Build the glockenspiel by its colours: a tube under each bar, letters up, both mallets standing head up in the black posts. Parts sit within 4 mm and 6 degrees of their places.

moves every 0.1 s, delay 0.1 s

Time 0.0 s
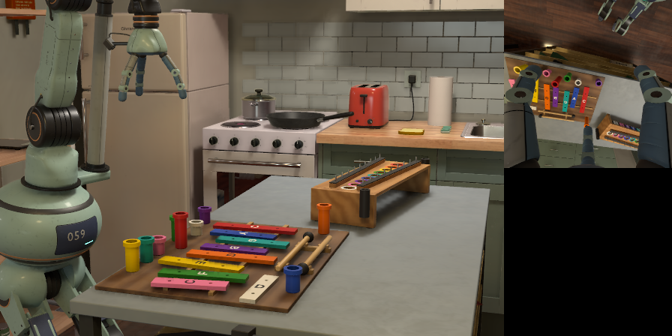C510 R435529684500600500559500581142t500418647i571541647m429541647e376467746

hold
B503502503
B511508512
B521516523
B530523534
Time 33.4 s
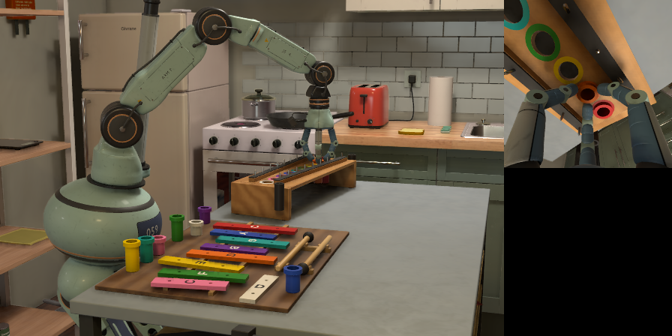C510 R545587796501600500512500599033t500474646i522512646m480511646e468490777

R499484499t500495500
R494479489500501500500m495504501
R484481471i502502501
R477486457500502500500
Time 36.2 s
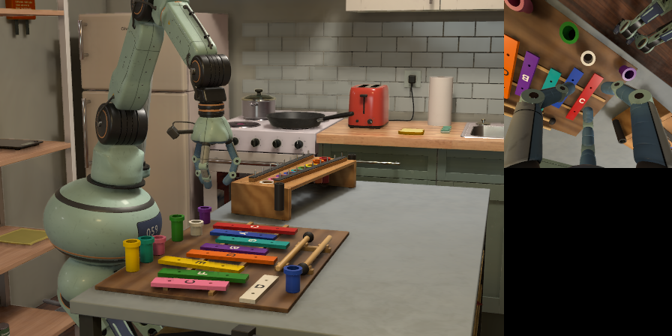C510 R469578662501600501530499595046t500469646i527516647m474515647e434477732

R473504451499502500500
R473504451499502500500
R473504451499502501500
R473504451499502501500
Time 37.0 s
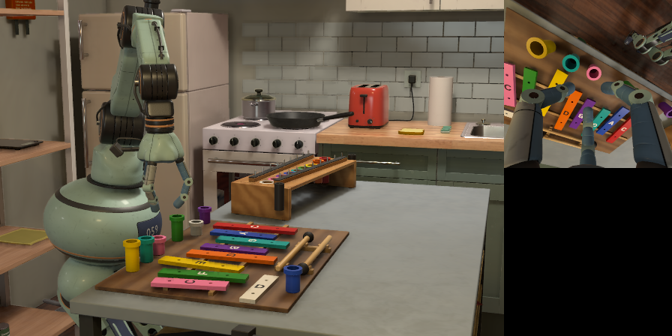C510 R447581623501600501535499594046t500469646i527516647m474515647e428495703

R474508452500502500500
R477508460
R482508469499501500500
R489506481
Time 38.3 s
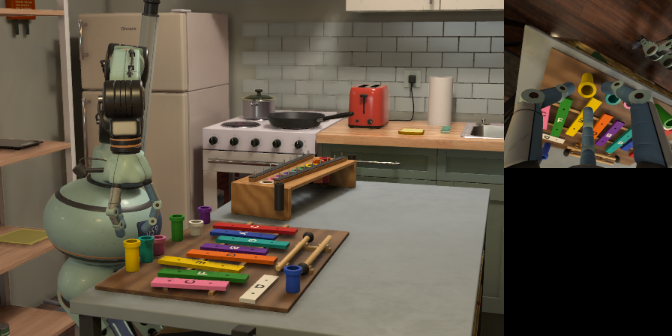C510 R437589603500600500538500593046t500469646i527516647m474515647e424515687

R501512500
R500511500
R500507500
hold
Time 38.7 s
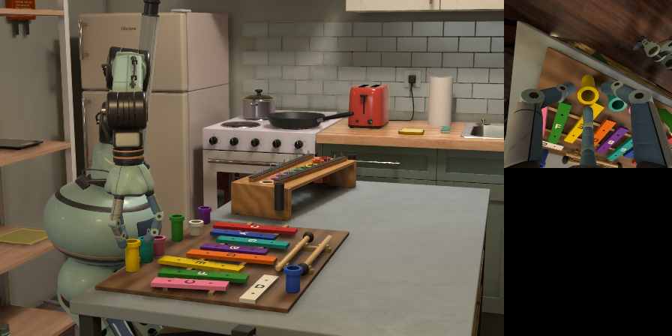C510 R437594603500600500538500593046t500469646i527516647m474515647e424516687

hold
Rt500506500i495497500m505497500
Rt500510500
Rt500505500i495497500m505497500
Rt500505500i495497500m505497500
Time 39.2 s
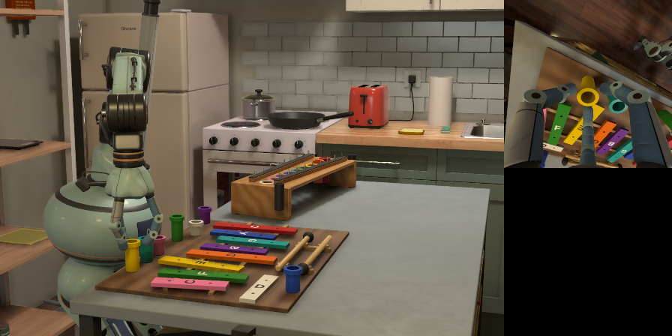C510 R437594603500600500538500593036t500476647i523513647m477513647e424515687

Ri497498499m503498499
Rt500506498i493496497m507496497
Rt500508497i489494495m511494495
Rt500509496i489494495m511494495
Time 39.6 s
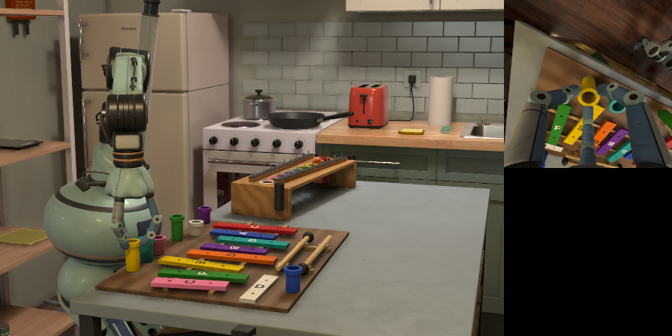C510 R437594603500600500538500593029t500478646i520511646m480511646e424515687

hold
hold
R500488501t500507497
R501475503
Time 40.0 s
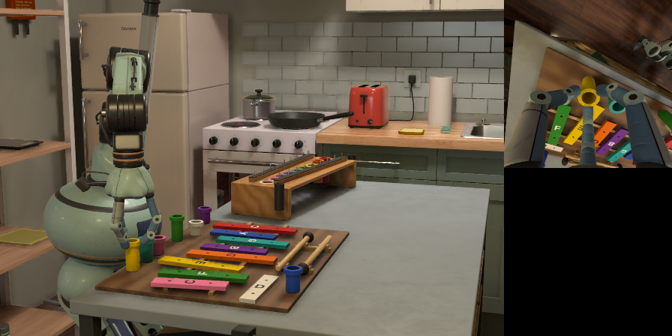C510 R437593603500600500538500593028t500479646i519511646m481511646e424515687

R506464510
R512458520
R518461531
R521468538
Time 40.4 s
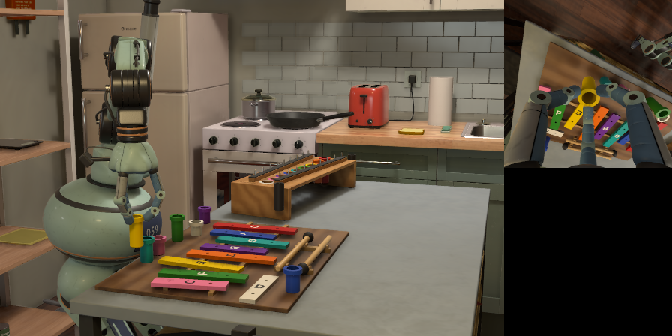C510 R441578609500600500538500593028t500479646i519511646m481511646e426502696

R524475541
R525480544
R526485545
R526487546
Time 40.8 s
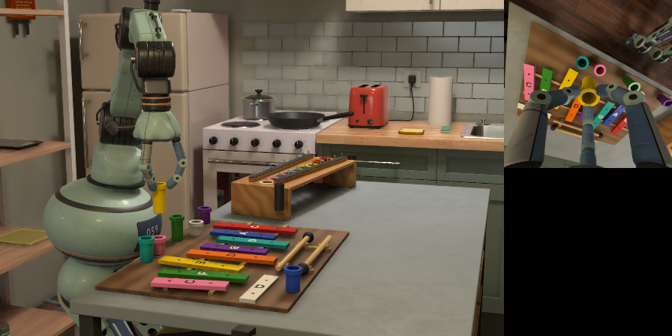C510 R451568628500600500538501593028t500479646i519511646m481511646e430487712

R526489547
R526491548
R527493547
R527495546
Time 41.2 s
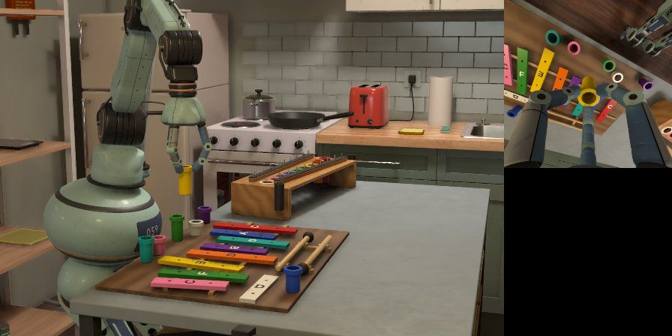C510 R463563648500600500538501593028t500479646i519511646m481511646e432478727

R527496546
R527496547
R527497548
R526498548
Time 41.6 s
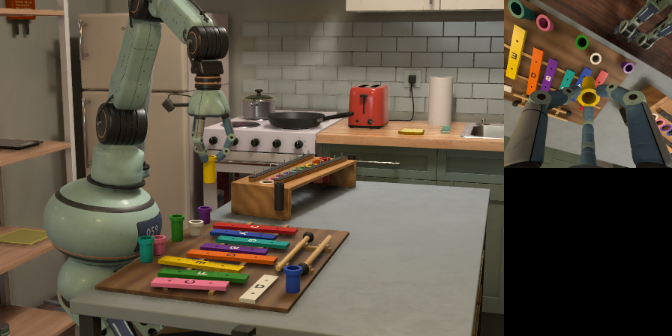C510 R475562669500600499538501593028t500479646i519511646m481511646e432473740

R527499547
R527499547
R527500547
R527501548
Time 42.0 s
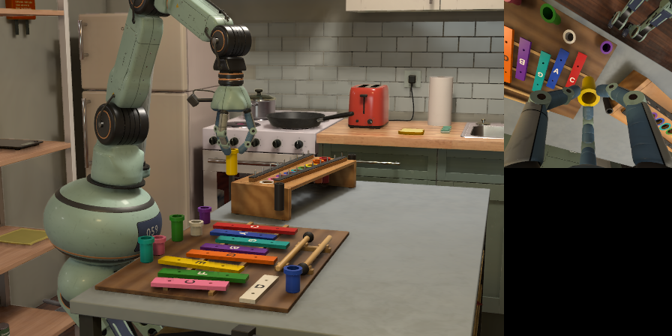C510 R487561689499600499538501593028t500479646i519511646m481511646e431470749

R527501548
R527502548
R527502547
R527502548
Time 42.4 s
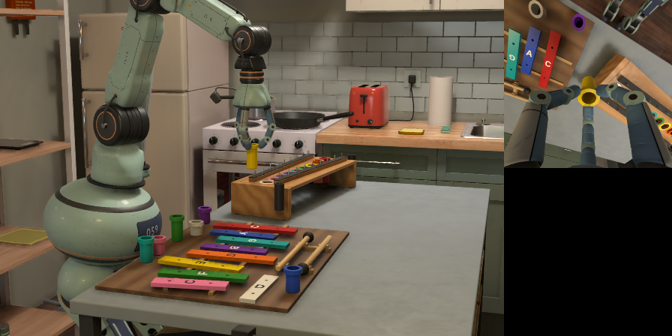C510 R498562710499600500538501593028t500479646i519511646m481511646e432469755

R527503547
R527504547
R526504547
R526504547
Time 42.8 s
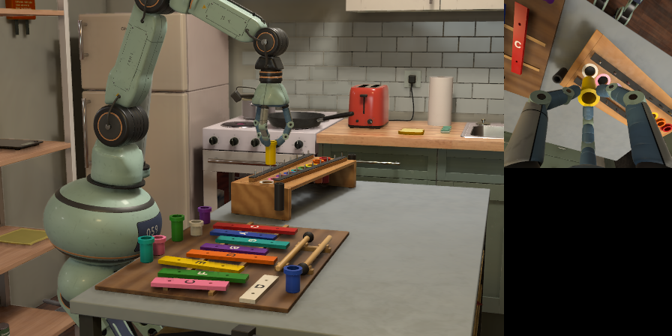C510 R510563731499600500538501593028t500479646i519511646m481511646e436470758

R527504547i490496496m510493495
R527505548
R527505548
R526505548
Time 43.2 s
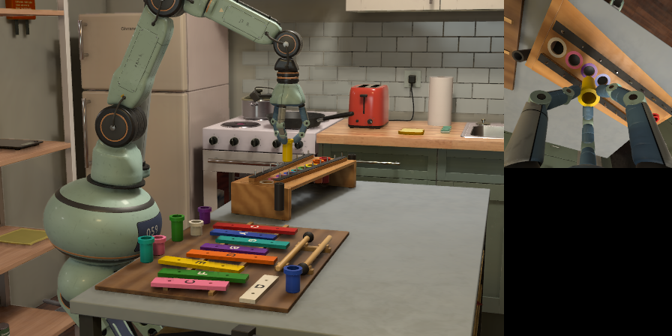C510 R522565751499600500538501593028t500479646i519512646m480511646e443473761

R527506548
R526507547
R526507547
R525506544
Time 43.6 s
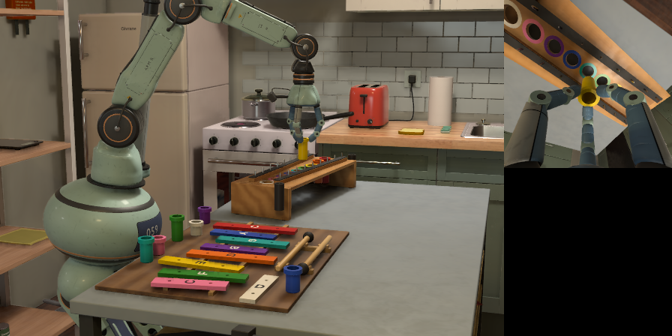C510 R534568772499600500538501593028t500479646i519512646m480511646e454478767

R521505537i491494496m511495495
R514504526
R507502513
hold
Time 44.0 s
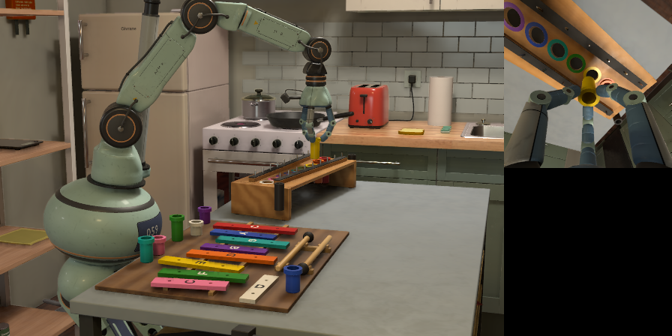C510 R542570786499600500538500593028t500479646i519511646m481511646e461483772

hold
hold
R500500500
hold
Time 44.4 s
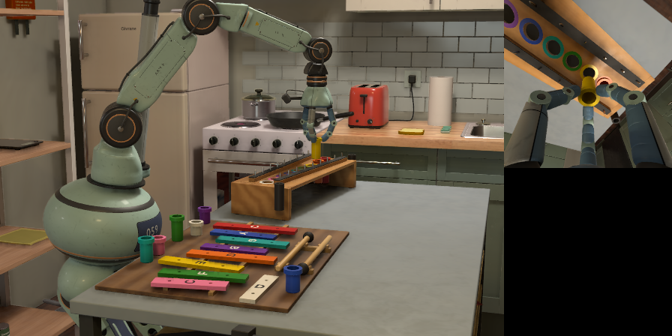C510 R542570786500600500538500593028t500479646i520511646m481511646e461483772

hold
R496502500
R493504500
R493505500t500508497i490496496m510494496
R495506500
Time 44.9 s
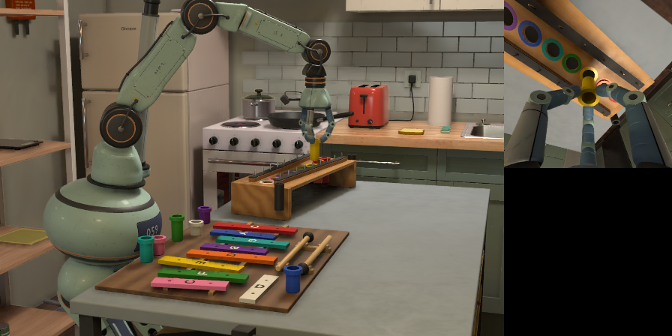C510 R540571786500600500538500593028t500479646i520511646m481511646e459482771

R498507500
R499509500
R500510500
R500511500
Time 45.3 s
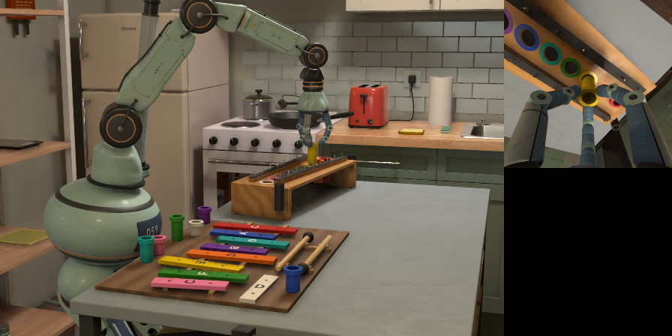C510 R539575786500600500538500593028t500479646i519512646m481511646e460482772

R500513500
R500515499
R501517499
R501519500
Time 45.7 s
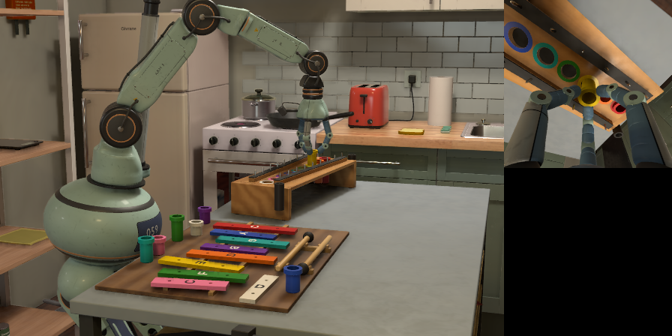C510 R539581786500600500538500593028t500479646i519512646m481511646e462484772

R501517500
R500512500
R500507500
hold
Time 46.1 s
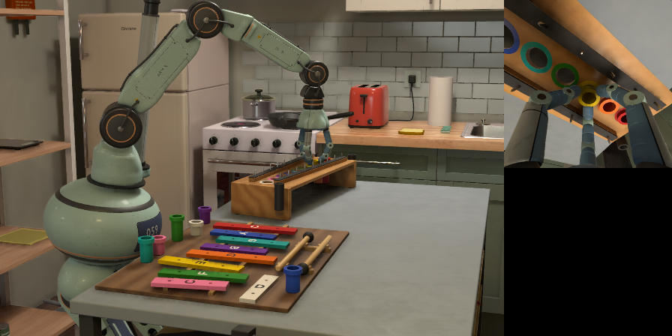C510 R539587786500600500538500593028t500479646i519512646m481511646e464485772

hold
Rt500506498i493496497m508496497
Rt500502499i497499499m503499499
Rt500499500i501501500m499501500
Rt500497500i503502500m497502500
Rt500497500
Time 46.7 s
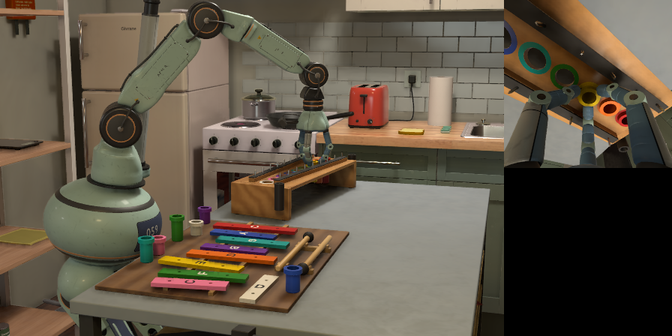C510 R539587786500600500538500593031t500478646i520512646m480512646e464485772

hold
Rm498501500
hold
R500499500t500495500i504502500m495503500
R500490499
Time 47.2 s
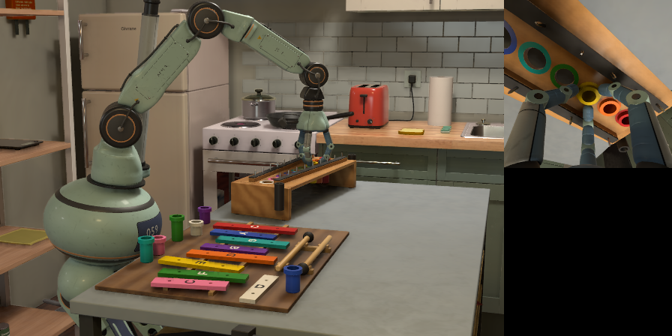C510 R539587786500600500538500593037t500474646i523514646m477514646e464485772

R498479497t500495500
R490475484
R480476470500501500500
R474482460i501500500
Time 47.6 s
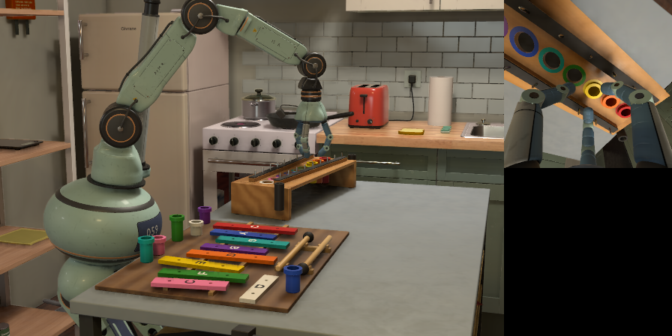C510 R535578779500600500538500592045t500470646i526516646m473516646e457480769

R472489456500501500500
R471495455500501500500
R470498454
R470500454499502501500
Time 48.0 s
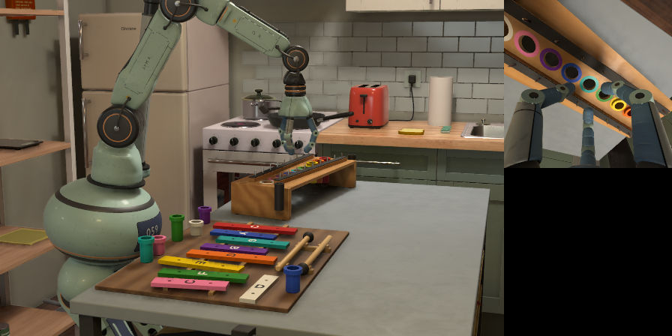C510 R520575757501600501540499592046t500470646i527516646m473516646e445473762

R471501454
R471501455
R470502454500501500500
R470503454499502500500
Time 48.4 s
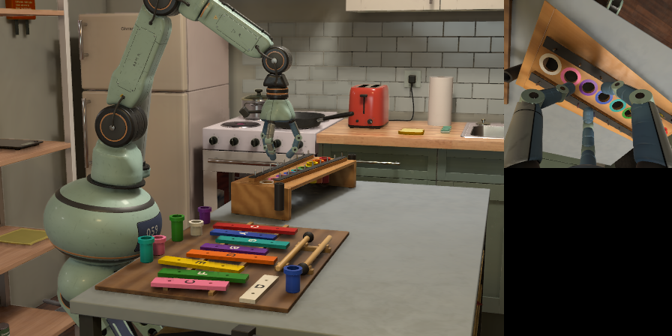C510 R509575741501600501541499591046t500470646i527516646m473516646e436470759

R470503453
R471504454499501501500
R472504455
R471505454500502501500
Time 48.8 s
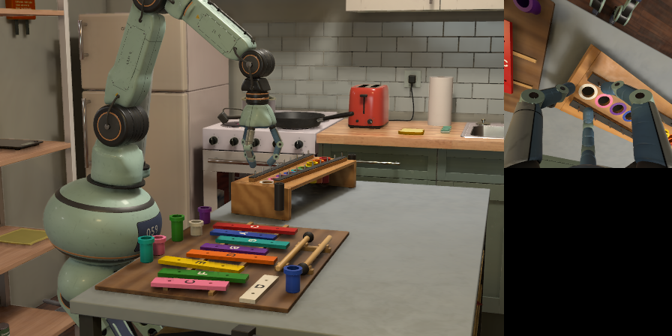C510 R496577721501600501543499590046t500470646i527516646m473516646e432469756

R471505454
R470506454499501500500
R470506454499501500500
R471506455
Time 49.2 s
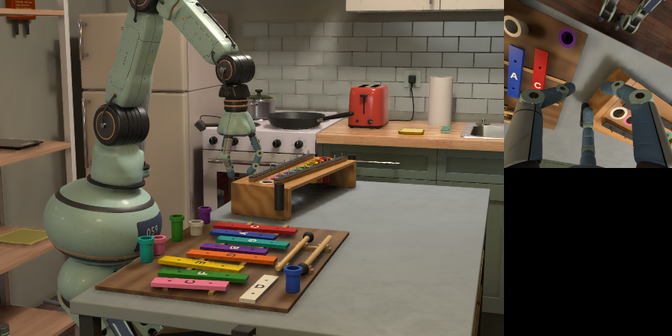C510 R483579701501600501545499589046t500470646i527516646m473516646e431469751

R471506454499502501500
R471506454
R471507455
R471507455499501500500
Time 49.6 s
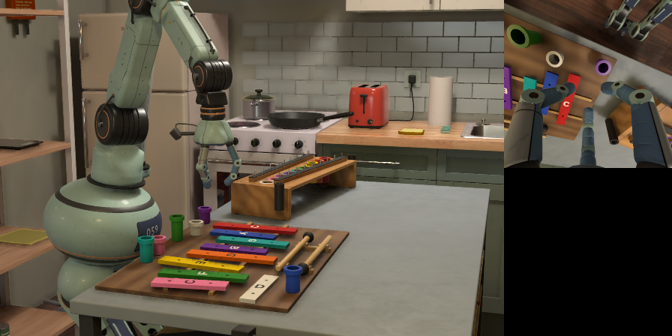C510 R470582682500600501546499589046t500470646i527516646m473516646e432472742

R471507455499502500500
R470508454
R471508456499501501500
R478506465499501501500
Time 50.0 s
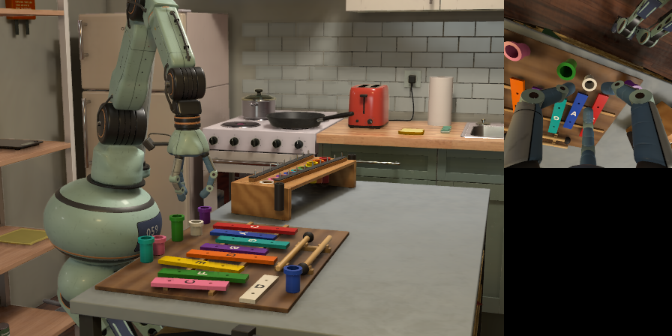C510 R457585662501600501548499588046t500470646i527516646m473516646e431476730

R484504476
R492502488
hold
hold
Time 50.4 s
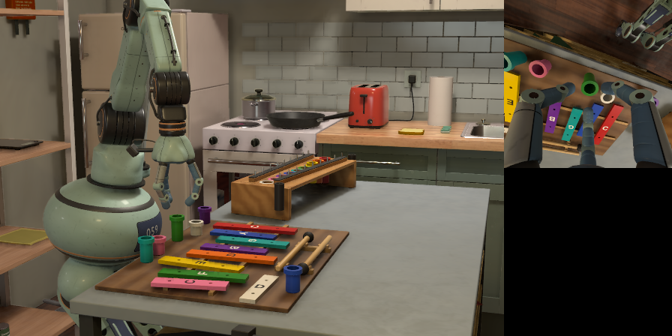C510 R453586656500600500549500587046t500470646i527516646m473516646e430478725

hold
hold
R502507502500501500500
R504513503
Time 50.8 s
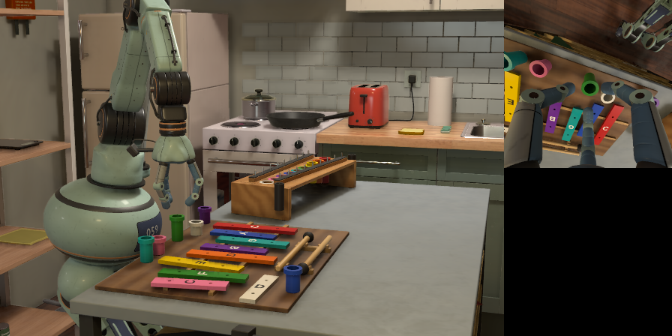C510 R453587656500600500549500587046t500470646i527516646m473516646e431479725

R503515503499501500500
R502515501
R501513501
R500511500
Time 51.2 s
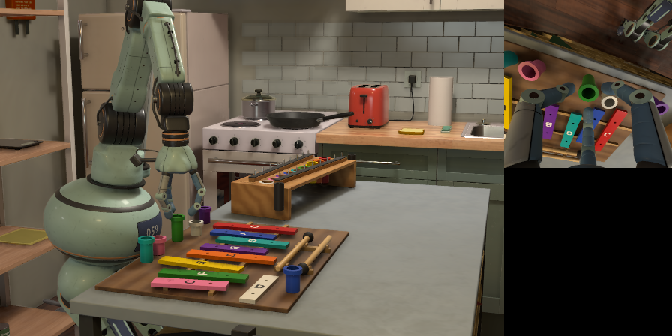C510 R454594657500600499550501587046t500470646i527516646m473516646e432480723

R500506500
R500502500
hold
Rt500509500i491495500m509495500
Rt500502499i497498499m503498499
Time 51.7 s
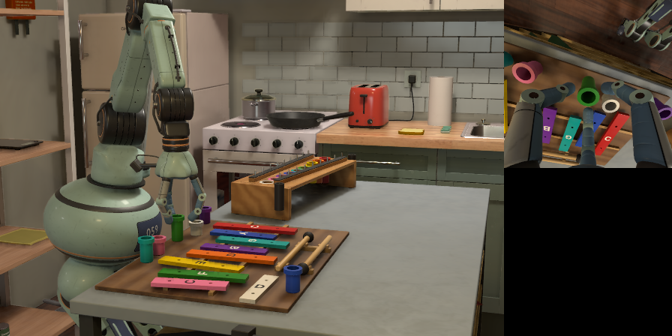C510 R454595657500600499550501587046t500470646i527515646m473516646e432481723

Rt500503500i497498500m502498500
Rt500504500i496498500m503498500
Rt500503501i497498501m502498501
Rt500504501m503498501
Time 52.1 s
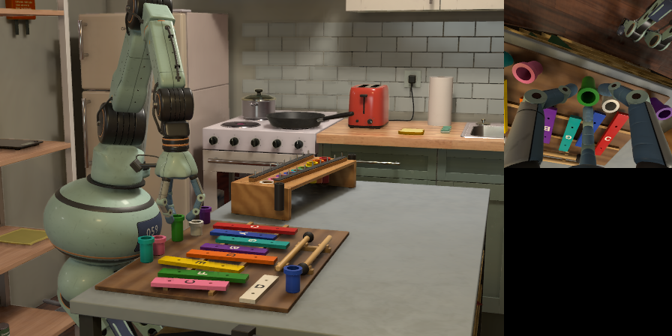C510 R454595657500600499550501587034t500476646i521512646m478513646e432481723

Rt500499500m501500500
Rt500503499i496498498m504498498
Rt500505497i492496496m507496496
Rt500503499i495498498m504498498
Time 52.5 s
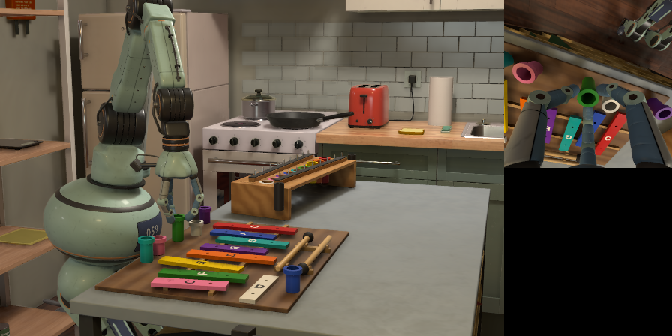C510 R454595657500600499550501587030t500477646i520511647m480512646e432481723

Rt500503499i495498498m504498498
Rt500504499i495497498m506497498
Rt500505498i494497497
hold
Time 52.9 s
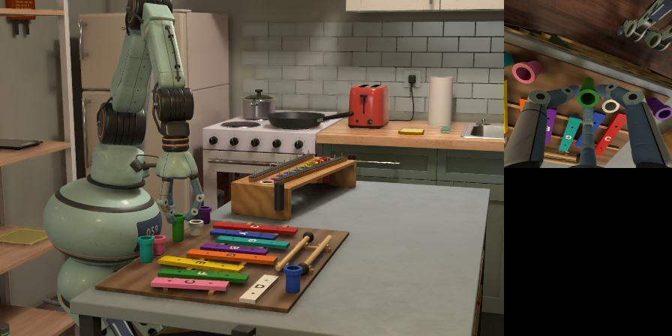C510 R454595657500600499550501587029t500478646i519511646m480511646e432481723

Ri493497497m507496497
R500494501
R501482502t500505498i493496497
R506471509m508496497
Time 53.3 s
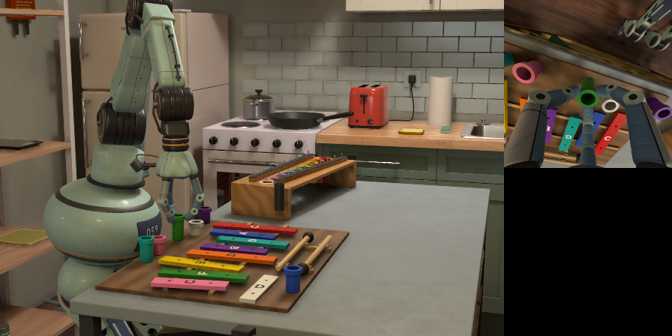C510 R454592657500600499550501587028t500478646i519511646m480511646e432479724

R515465522500499500500
R522467533
R527473539501499500500t500506498i492496497
R529479542501498500500t500507497i491495496m509495496
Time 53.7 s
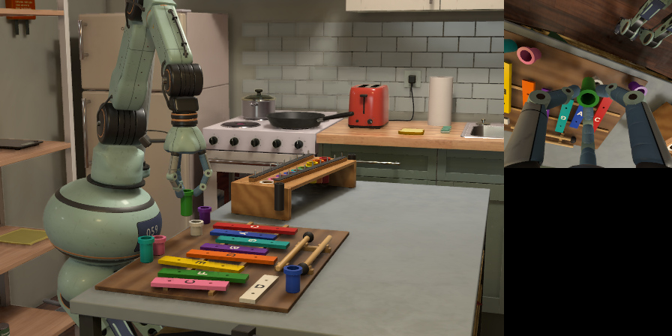C510 R461579668500600499549501587028t500478646i519511646m480512646e430473738

R530483544
R530485544500499500500i491496496
R531488545501499500500
R531489545501498500500
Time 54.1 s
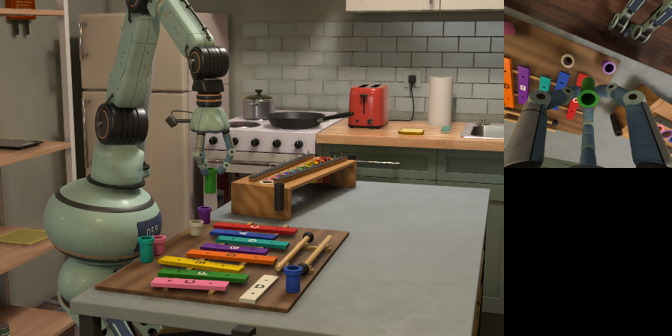C510 R474572686500600498547502588028t500479645i519511646m480512646e429469749

R531491545
R532492546501499499500
R532493547501498499500
R532493546
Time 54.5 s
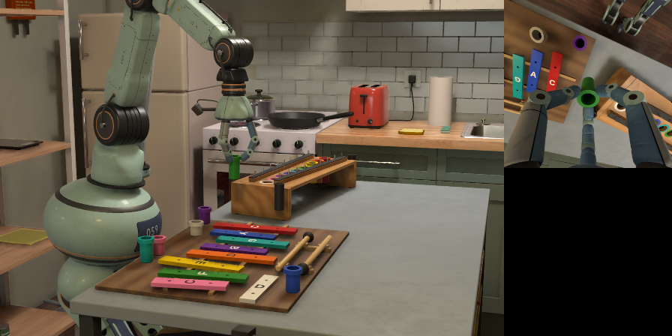C510 R488568706500600499545501589028t500479645i519511646m480512646e428468756

R533494547501499500500
R532496547501499500500
R531497546501498500500
R532498547
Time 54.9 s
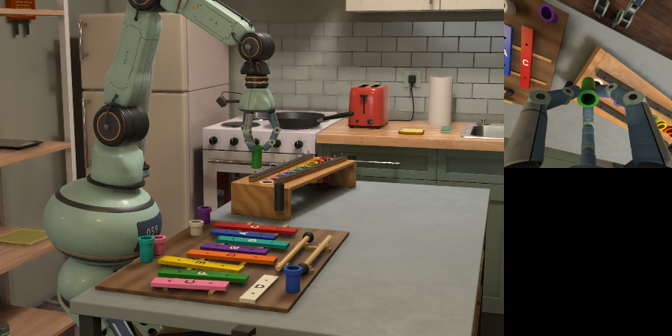C510 R502566726499600499543502590028t500479645i519511646m480512646e431468758

R533499547501499499500
R532499547501499499500
R532500547501498499500
R532502546
